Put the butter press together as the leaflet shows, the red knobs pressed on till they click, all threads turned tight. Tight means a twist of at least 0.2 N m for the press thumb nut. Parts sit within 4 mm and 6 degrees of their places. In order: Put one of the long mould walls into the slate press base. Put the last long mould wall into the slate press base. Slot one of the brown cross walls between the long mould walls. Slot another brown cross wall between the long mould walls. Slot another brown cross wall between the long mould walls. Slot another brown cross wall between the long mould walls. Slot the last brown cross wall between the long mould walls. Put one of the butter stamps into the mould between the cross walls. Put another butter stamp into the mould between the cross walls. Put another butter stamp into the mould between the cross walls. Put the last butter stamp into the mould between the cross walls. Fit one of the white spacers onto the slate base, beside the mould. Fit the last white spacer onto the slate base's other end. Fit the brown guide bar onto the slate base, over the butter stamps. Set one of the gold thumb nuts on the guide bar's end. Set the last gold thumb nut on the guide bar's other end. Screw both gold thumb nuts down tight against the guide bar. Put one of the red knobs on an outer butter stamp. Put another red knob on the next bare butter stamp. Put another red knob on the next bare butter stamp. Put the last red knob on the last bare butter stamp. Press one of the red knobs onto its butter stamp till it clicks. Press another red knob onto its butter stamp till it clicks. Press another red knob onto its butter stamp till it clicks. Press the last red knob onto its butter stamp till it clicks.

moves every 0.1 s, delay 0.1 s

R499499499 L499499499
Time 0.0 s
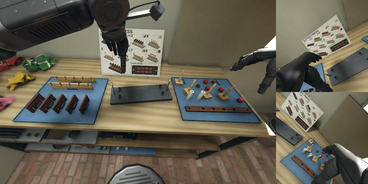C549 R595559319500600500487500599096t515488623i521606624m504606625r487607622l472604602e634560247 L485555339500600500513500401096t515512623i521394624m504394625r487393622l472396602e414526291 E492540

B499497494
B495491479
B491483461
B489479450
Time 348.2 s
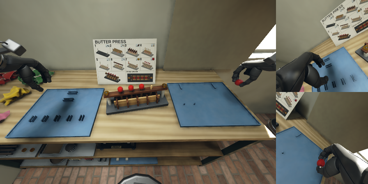C545 R613580346501600500492500600021t516528625i524563625m506565625r490542559l478541553e631546247 L404565327500600500516500401036t515479624i524428626m507428625r490460566l479461559e362549247 E506537

R445494504500498501500
R445497503e491493520
R446497503500499500500e489491522
R445497503e487491524
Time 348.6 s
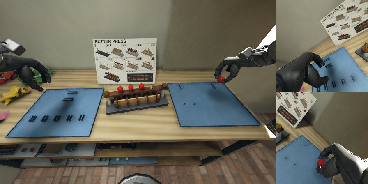C545 R594577347500600500490500599021t515528624i524563625m507565625r490542558l478541553e628544253 L404565327500600500516500401036t515479624i524428626m507428625r490460566l479461559e362549247 E506537

R445497503500498500500e484491527
R445497503e483490526
R445497504e480490528
R445497504500499501500e477492530
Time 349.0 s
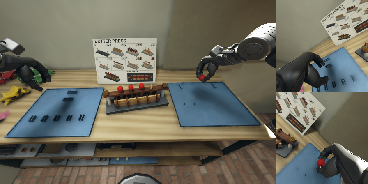C545 R568576349501600500488500599021t515528624i524563625m507565625r490542558l478541553e620539266 L404565327500600500516500401036t515479624i524428626m507428625r490460566l479461559e362548247 E506537

R446498503e475491529
R446497503500498500500
R446497503501498500500
R446499503
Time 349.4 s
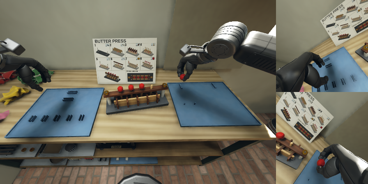C545 R549576351500600500487500599021t515528624i524563625m507565625r490542558l478541553e612536275 L404565327500600500516500401036t515479624i524428626m507428625r490460566l479461559e362548247 E506537

R446500503501498501500e465494527
R446502503e462494526
R448506503500499500500e461496524
R459514502e467502520
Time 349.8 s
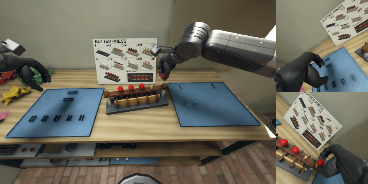C545 R523577353500600500484500599021t515528624i524563625m507565625r490542558l478541553e594533289 L404565327500600500516500401036t515479624i524428626m507428625r490460566l479461559e362549247 E506537

R478525501e483510512
R495526500
R502516499
R502505498
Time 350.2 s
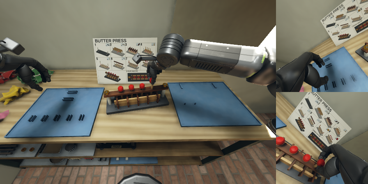C546 R515585354500600500484500599021t515528624i524563625m507565625r490542558l478541553e590537292 L404565327500600500516500401036t515479624i524428626m507428625r490460566l479461559e363548246 E506537

hold
R500499499
hold
hold
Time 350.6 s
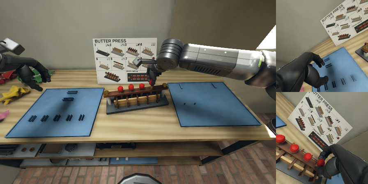C546 R515586353500600500484500599021t515528624i524563625m507565625r490542558l478541553e590537292 L404565327500600500516500401036t515479624i524428626m507428625r490460566l479461559e362548247 E506537

hold
hold
hold
R502499498
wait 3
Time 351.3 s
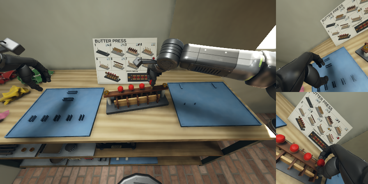C546 R515586353500600500484500599021t515528624i524563625m507565625r490542558l478541553e590537292 L404565327500600500516500401036t515479624i524428626m507428625r490460566l479461559e362548247 E506537

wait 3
R502499499
R502500499
R502503499
R501504499
R501504499
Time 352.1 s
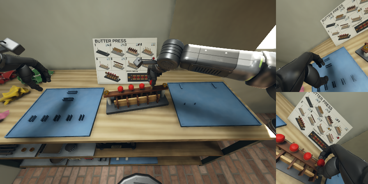C546 R515587353500600500484500599021t515528624i524563625m507565625r490542558l478541553e591538292 L404565327500600500516500401036t515479624i524428626m507428625r490460566l479461559e362548247 E506537

R501503499
R501503499
R501502499
R501501499
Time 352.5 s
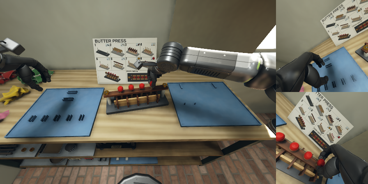C546 R516589353500600500484500599021t515528624i524563625m507565625r490542558l478541553e591539292 L404565327500600500516500401036t515479624i524428626m507428625r490460566l479461559e362548247 E506537

hold
hold
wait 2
R501501499
R501502499t500506499m500497500
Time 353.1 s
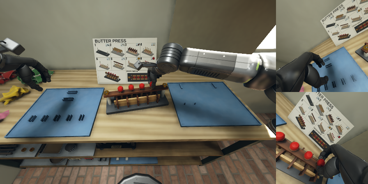C546 R516589353500600500484500599021t515528624i524563625m507565625r490542558l478541553e591539292 L404565327500600500516500401036t515479624i524428626m507428625r490460566l479461559e362548247 E506537

Rt500502500i500499500m500499500
Rt500499500i500501500m500501500
R500499499t500499500i500502500
Rt500498500i500502500m500502500
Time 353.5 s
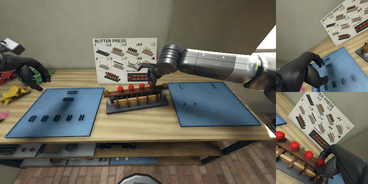C546 R516590353500600500484500599024t515527625i524564625m507566626r490542558l478541553e591539292 L404565327500600500516500401036t515479624i524428626m507428625r490460566l479461559e362548247 E506537

Rt500498500i500503500m500503500
Rt500495500i500506500m500505500r500500501l500500501
Rt500496500r500500502l501498503
Rm500502500
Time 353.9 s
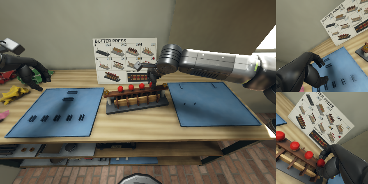C546 R515590353500600500484500599031t515523625i524569625m507570626r490542559l478541553e591539292 L404565327500600500516500401036t515479624i524428626m507428625r490460566l479461559e362548247 E506537

Rr500498504l501498503
R501497499r500498504l500500502
R501490499r500499504l500500502
R501482499
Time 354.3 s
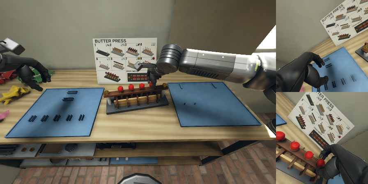C546 R515589353500600500484500599034t515522625i524571625m507571626r490540564l478539557e591539292 L404565327500600500516500401036t515479624i524428626m507428625r490460566l479461559e362548247 E506537

R501478499r500500502l501500502
R501479498r500500502
R501485499e497490499
R501493499
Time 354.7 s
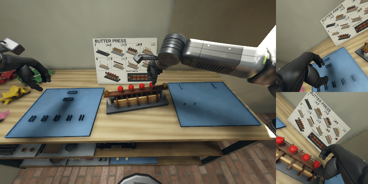C545 R515582353500600500484500599034t515522625i524571625m507571626r490540566l479539559e590535291 L404565327500600500516500401036t515479624i524428626m507428625r490460566l479461559e362548247 E506537

R501497499
hold
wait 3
Rt504502500i500504501m500501500
Rt528514498i501524500m500512502r500499505l500500502
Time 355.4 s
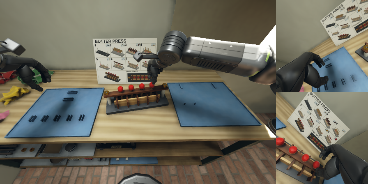C545 R516581353500600500484500599035t516522625i524572626m507572626r490540566l479539559e590535291 L404565327500600500516500401036t515479624i524428626m507428625r490460566l479461559e362548247 E506537

Rt547535486i502546491m500535503r498509534l499501515
Rt547554469i502556480m499562490r494551553l492521540
Rt521562457i501546474m498560481r493595531l483563537
Rt495550462i500523484m498544476r494588501l479577512
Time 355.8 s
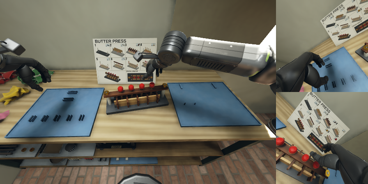C545 R516581353500600500484500599042t573574596i526631609m506632620r484588621l472560601e590535291 L404565327500600500516500401036t515479624i524428626m507428625r490460566l479461559e362548247 E506537

Ri500509491r499551482l487559489
Rt490509496i499499502m499506494l496523487
Rt497494506i494478517m499478514r501494504
Rt494479512i490444527m499427517r502453517l502481510
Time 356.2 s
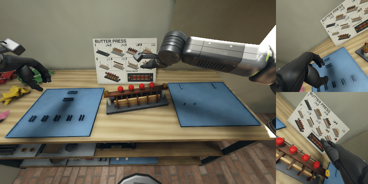C545 R516581353500600500484500599025t559600578i524634607m504646610r483637605l459617591e590535291 L404565327500600500516500401036t515479624i524428626m507428625r490460566l479461559e362548247 E506537

Rt484466511i493422520m501401483r505413496l512440508
Rt471457501i497433506m502422455r506416458l517427482
Rt471463493i501460496m502466455r506452451l514445460
Rt481477493i501487497r502488469l509480462
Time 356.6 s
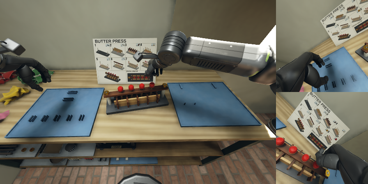C545 R516581353500600500484500599000t536562587i516557627m505546587r489543587l471547588e590535291 L404565327500600500516500401036t515479624i524428626m507428625r490460566l479461559e362548247 E506537

Rt491489496i500498499m501499493l503497482
Ri500498500r500500494l501500494
R502502499t498497499i500496499
R504509500
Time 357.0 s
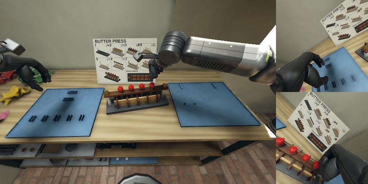C545 R516582353500600500484500599000t522545581i517549625m507544574r490540567l478538560e590535291 L404565327500600500516500401036t515479624i524428626m507428625r490460566l479461559e362548247 E506537

R504513500i500499500
R503513499
R501511498
R501512498
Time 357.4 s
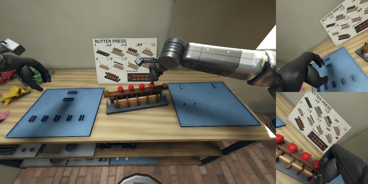C545 R516586354500600501484499599000t521544581i517547624m507544574r490540566l478538560e591537291 L404565327500600500516500401036t515479624i524428626m507428625r490460566l479461559e362548247 E506537

R501513498
hold
hold
R502498497
R499486497i499503501
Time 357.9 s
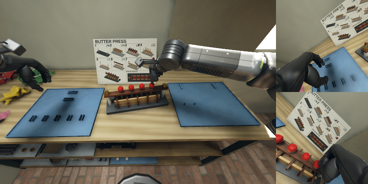C545 R516586355499600502484498599000t521544581i518545624m507544574r490540566l478538560e592538292 L404565327500600500516500401036t515479624i524428626m507428625r490460566l479461559e362549247 E506537

R488484497i499504501
R476489494i500502501e480489507
R470498492i500501500
R471500493
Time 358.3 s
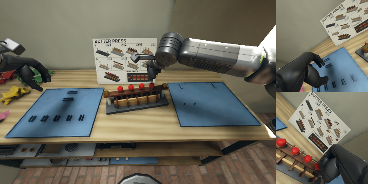C546 R510582352500600500484500599000t521544581i517548625m507544574r490540566l478538560e585534293 L404565327500600500516500401036t515479624i524428626m507428625r490460566l479461559e362548247 E506537

R481504496
R492508497i500499500
R499510498i500498499
R500510499i500499500
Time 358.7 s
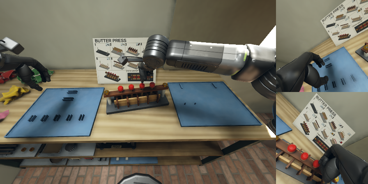C546 R503584351500600500484500599000t521544581i517548625m507544574r490540566l478538560e581535295 L404565327500600500516500401036t515479624i524428626m507428625r490460566l479461559e363548247 E506537

R501510499
R501513498
hold
Ri499505502
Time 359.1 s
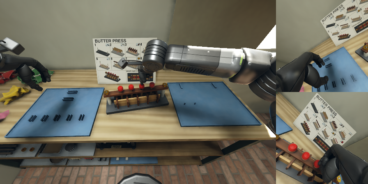C545 R503586352499600502484498599000t521544581i518543623m507544574r490540566l478538560e581537296 L404565327500600500516500401036t515479624i524428626m507428625r490460566l479461559e363548247 E506537

Ri499506502
R502511498
Ri499507502
R502504498i499506502
R502490499e496490499
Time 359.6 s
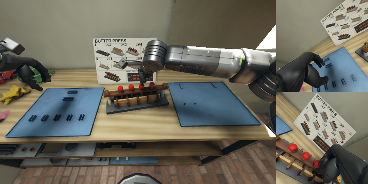C545 R503586351499600501484499599000t521543581i518544623m507544574r490540566l478538560e581536296 L404565327500600500516500401036t515479624i524428626m507428625r490460566l479461559e362548247 E506537

R495483498i499507502e493487499
R482485496
R472494493i499503501
R468499493i500502501
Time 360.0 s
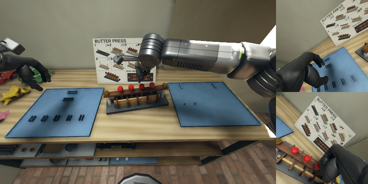C545 R496582350500600500484500599000t521544581i517547624m507544574r490540566l478538560e575533297 L404565327500600500516500401036t515479624i524428626m507428625r490460566l479461559e362548247 E506537

R474503494i500501500
R486507496
R496509498
R501510499
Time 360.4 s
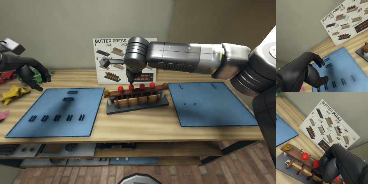C546 R489584349500600500484500599000t521544581i517548624m507544574r490540566l478538560e570534298 L405565327500600500516500401036t515479624i524428626m507428625r490460566l479461559e363548247 E506537

R501511499
R501512498i499504501
R501513498i499504502
hold
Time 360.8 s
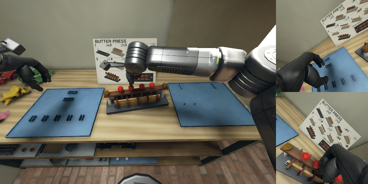C545 R489586350499600502484498599000t521544581i518545623m507544574r490540566l478538560e569536299 L404565327500600500516500401036t515479624i524428626m507428625r490460566l479461559e363548247 E506537

R502512498
Ri499504501
hold
R502510497i499505502e499499500
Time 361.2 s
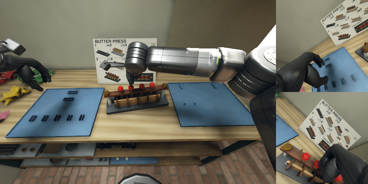C545 R489586350499600502484498599000t521544581i518544623m507544574r490540566l478538560e569536299 L404565327500600500516500401036t515479624i524428626m507428625r490460566l479461559e363548247 E506537

R502498497i499507503
R500486496i499506502
R489484496
R477489494i500499500
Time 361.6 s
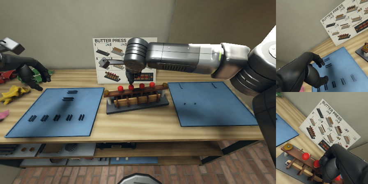C546 R487582348500600500484500599000t521544581i517550625m507544574r490540566l478538560e568533298 L404565327500600500516500401036t515479624i524428626m507428625r490460566l479461559e362548246 E506537

R469498492
R470501493i500498500
R480504495
R492508497
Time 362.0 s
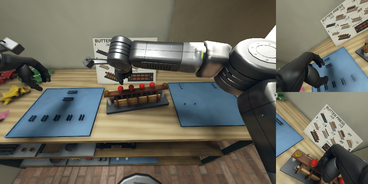C546 R477582346500600500484500599000t521544581i517549625m507544574r490540566l478538560e559533299 L404565327500600500516500401036t515479624i524428626m507428625r490460566l479461559e363548247 E506537

R500510499e496503501
R501510499e497503501
R500510499e496503501
R500513498
